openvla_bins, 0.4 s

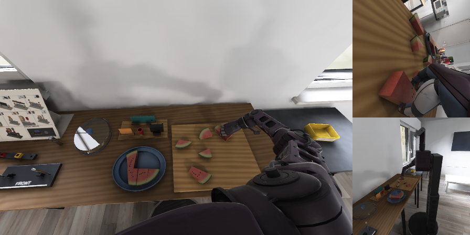R 282 88 759, -24 22 95, -86 41 -31, 24, tips 12 14 105, 13 64 106, 5 37 62, -9 34 56, -18 33 50. Base. Head -18 53. Camera 699, 0 -60 -80

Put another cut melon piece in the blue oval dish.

128 126 125 128 128 128 24 129 136 126 129 120 127 128 128 125 128 128 125 129 129 126 128 128 128 128 128
